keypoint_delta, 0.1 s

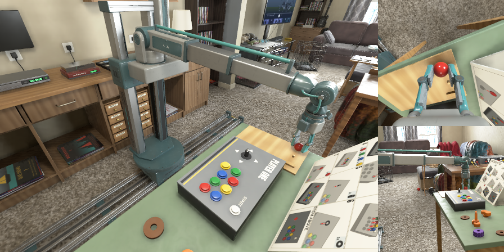R 450 479 559, 0 100 0, 44 0 -90, 33. Base. Camera 513, 0 57 82, 100 -1 0

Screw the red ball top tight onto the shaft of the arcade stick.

R494475497505501489496501513 B500500500
